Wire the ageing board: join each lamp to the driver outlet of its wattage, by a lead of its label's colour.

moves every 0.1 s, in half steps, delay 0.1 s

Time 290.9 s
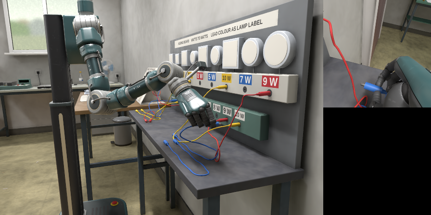C510 R539546428544590508520499402001t517535606i519556608m507545563r490543556l478542551e441534483

R545430565500490504500t502513493i502487492
R543432565500490504500t502512494i500488493
R545436561500492502500t503508496i497493496
R547444555500492502500t503509495i498492495
R545462541500494502500t503506497i498494497
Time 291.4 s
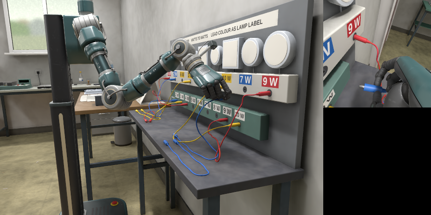C510 R550530443540591511527499404001t516535606i522556608m507545563r490543556l478542551e455529484

R538480527500496502500
R522492514
Ri501493496
hold
hold
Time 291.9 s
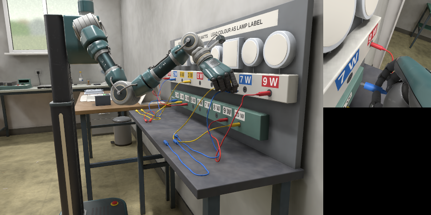C510 R558525450538592512530500405001t517535606i518557609m507545563r490543556l478542551e464526486

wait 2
R498500502
R498500504
hold
R498498502
hold
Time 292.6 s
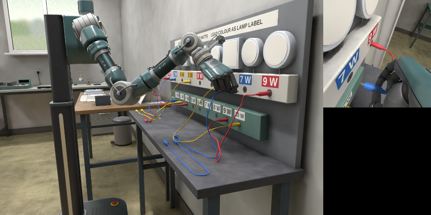C510 R558525450538592512530500405001t517535606i518557609m507545563r490543556l478542551e463526486

hold
R504494502502500494500
R512492504504500488500
R516494506504500488500e502498500
R516496508502498492500
R514498506
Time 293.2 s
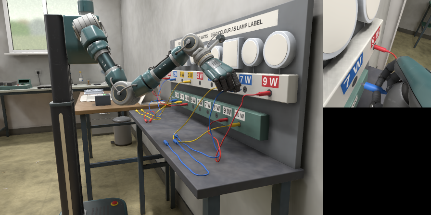C510 R561524450544589514530500405001t517535606i518557609m507545563r490543556l478542551e464526487

R510498506
R508498506
R506498504t500506497
R506498504
R506496504
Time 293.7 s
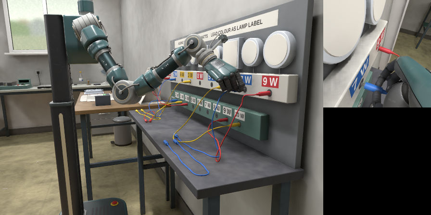C510 R565524451545588514531500405001t517535606i518557608m507545563r490543556l478542551e465525487

R506498506t501507497i502491495
Rt502509496i502490494
Rt503510495i503488493
Rt503512494i503487492
Rt504515492i504484490
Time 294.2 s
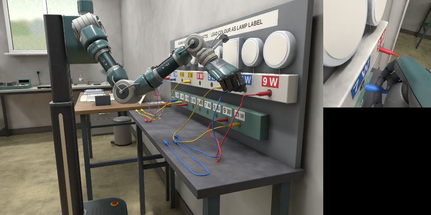C510 R565524451545588514531500405001t515535605i518557608m507545563r490543556l478542551e466524487

R502498506t505522486i505479484
R504498508t505523485i505478483
R506500510i505477483
R506500510500500500500t505523485
R508498512i505477482
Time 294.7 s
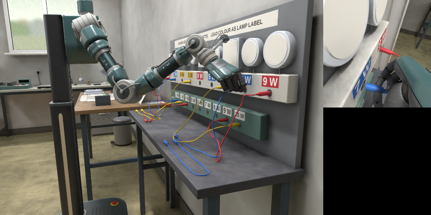C510 R566524451545588514530500405000t515536605i519557608m507545563r490543556l478542551e466524487

R512498512
R514498512
R516498514
R518500514
R518500516
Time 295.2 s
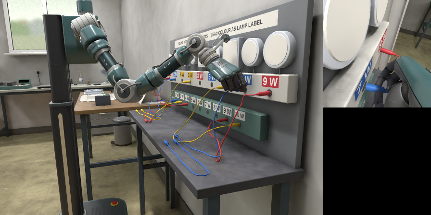C510 R567524452545588514530500404000t513536605i519557608m507545563r490543556l478542551e468524488

R516500514
hold
hold
R504500510
R496500508t506518490i504481488
R496500508t502506497i501493496
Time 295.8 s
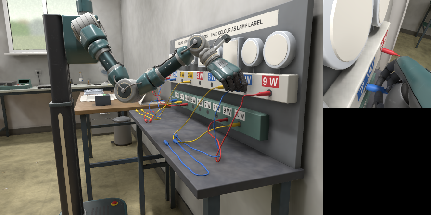C510 R567524452546588514530500404000t514536605i519557608m507545563r490543556l478542551e468524488

Rt499499500i500499500
R500498508t499498500i500501500
Rt499498500i500501500
Rt500497500i500501499
Rt500494501i499506499m500499502r500499501l500499501
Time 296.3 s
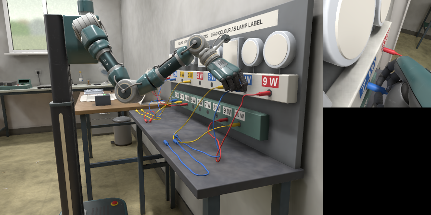C510 R568524453545588514530500405003t513534605i518560609m507545563r490543556l478542551e468524488

Rt502496501i499506499m500499506r500499502l500500503
Rt503498500m500498507r500498506l500499503
Rt503500500i500501500m500499507r500499504l501497504
Rt502500500i500499500m500500505r500497504l501498505
Rm500501504r500498503l500500503
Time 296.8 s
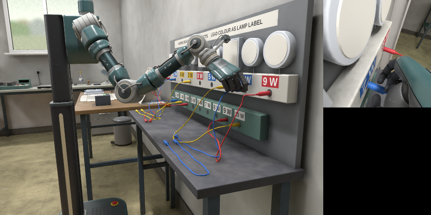C510 R567524453545588514531500405010t516529606i517566608m507543570r490541561l478540555e467524488

R494494500r500499503l500501503
R482480498500498500500t501500500
R466466498500494500500
R442466503500482500500r500501501
R420478513500470500500r500501501l501499501
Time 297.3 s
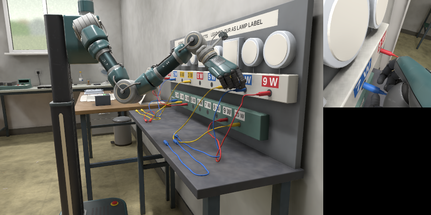C510 R565522453545588515532500405010t517529606i517565608m507544574r490539564l478540559e466524487

R402490519500458500500r500501501
R394498526500450500500e408528469
R392504532500446500500e406524471
R395510536500446500500
R403518545500446500500
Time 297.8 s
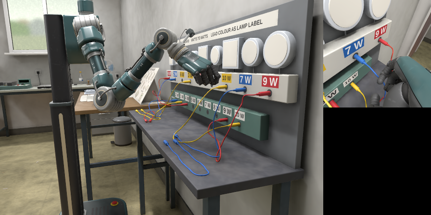C510 R539519458536588531565500424010t518529606i517565608m507544574r490540566l479539560e446531480

R411524553502446500500
R417532561502446500500
R423540569502446500500
R431546577500448502500
R439550583500448502500
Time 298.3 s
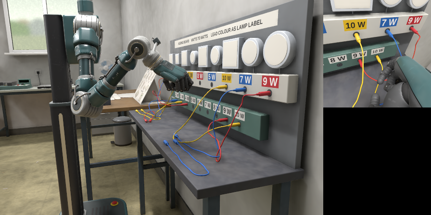C510 R515526473517588544593500464010t518529606i517565608m507544574r490540566l479539560e424536481

R445554587502448500500
R449560587502448500500
R459568583502450500500e462504523
R471578574500454500500e476504520
R491590560500460502500e492502514
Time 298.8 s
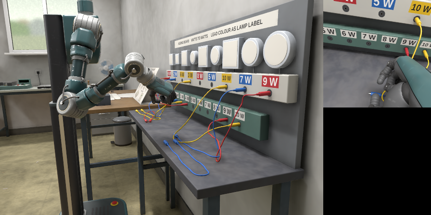C510 R500541495495588548599500511010t518529606i517565608m507544574r490540566l479539560e409537487

R511594542500466502500e510502506
R528586518500476500500
R536570493500482500500
R540542469500490498500
R539518453500496498500
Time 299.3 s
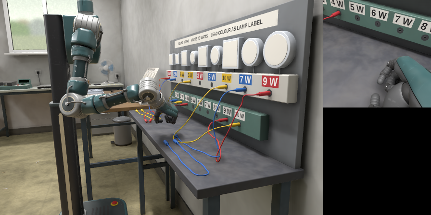C510 R503564503481587544592501539010t518529606i517565608m507544574r490540566l479539560e413538488

R537504445
R537500445
R533498450
R527498458
R514498476
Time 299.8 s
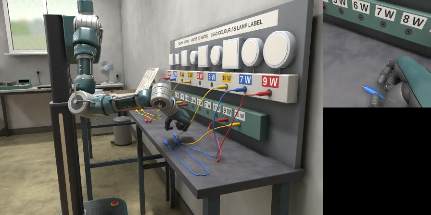C510 R513567489480587544591500540010t518529606i517565608m507544574r490540566l479539560e424535480

R504498492
hold
hold
R496494502500508500500
R494492500500516500500
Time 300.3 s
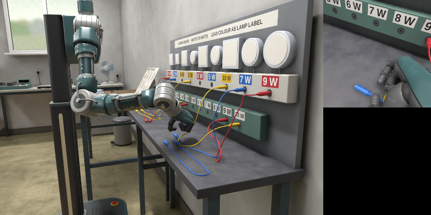C510 R515567486480588544592500540010t518529606i517565608m507544574r490540566l479539560e427534478

R494498500500518500500
R496504498500518500500e486510520
R496504500
hold
hold
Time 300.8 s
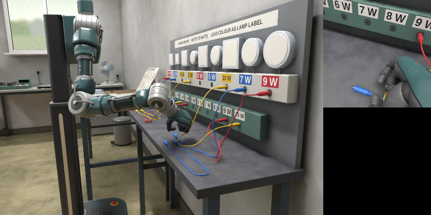C510 R515567486486587547596500527010t518529606i517565608m507544574r490540566l479539560e423536482

R496518514
R494536528500502500500
R492542530
R494536522
R496530514
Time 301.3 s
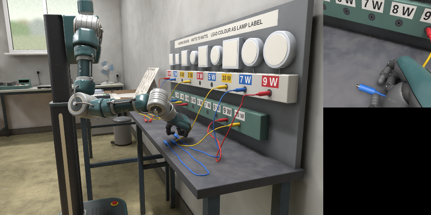C510 R514573490487587547596501527010t518529606i517565608m507544574r490540566l479539560e421537485

R498524510
R498514506
R496508504t499502501i500498501
Rt499504501i500496501
hold
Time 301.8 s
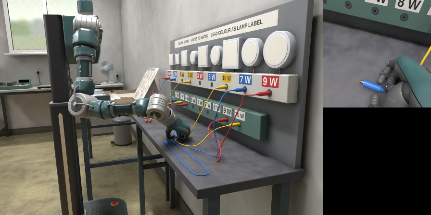C510 R514577492487588547596500527010t518529606i518564607m507544574r490540566l479539560e421538487

Rt500504500i501495500
Rt499503500i500495500
Ri500495500
Rt499503500i500498500
Rt499501499i500497499l500500499
